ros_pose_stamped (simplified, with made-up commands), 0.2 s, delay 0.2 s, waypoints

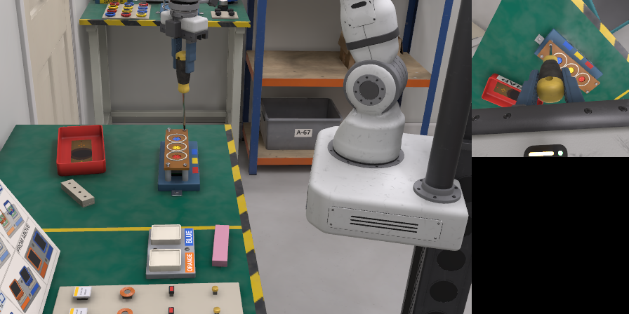R 500 -108 228, 1 0 -100, -87 50 -1, 31. Base. Camera 135 1241 691, 15 -88 -45, -98 -19 4
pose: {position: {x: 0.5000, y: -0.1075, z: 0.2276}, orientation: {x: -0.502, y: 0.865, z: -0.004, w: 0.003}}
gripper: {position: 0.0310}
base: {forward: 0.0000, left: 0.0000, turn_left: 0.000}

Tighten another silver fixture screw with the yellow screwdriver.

pose: {position: {x: 0.5014, y: -0.1095, z: 0.2234}, orientation: {x: -0.049, y: 0.999, z: -0.002, w: 0.005}}
gripper: {position: 0.0005}
